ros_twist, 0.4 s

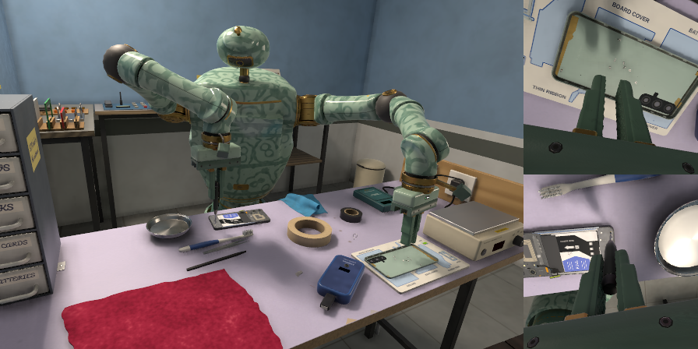R 550 -74 102, 1 -1 -100, 44 -90 1, 11. L 683 370 54, 7 2 -100, 53 -85 2, 12. Base. Camera 1282 -34 419, -94 9 -34, 8 100 5

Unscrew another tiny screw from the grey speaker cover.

right_twist: {linear: {x: 0.001, y: 0.001, z: 0.020}, angular: {x: 0.00, y: 0.00, z: 0.00}}
right_gripper: {position: 0.000}
left_twist: {linear: {x: 0.000, y: 0.000, z: 0.000}, angular: {x: 0.00, y: 0.00, z: 0.00}}
left_gripper: {position: 0.012}
cmd_vel: {linear: {x: 0.000, y: 0.000}, angular: {z: 0.000}}
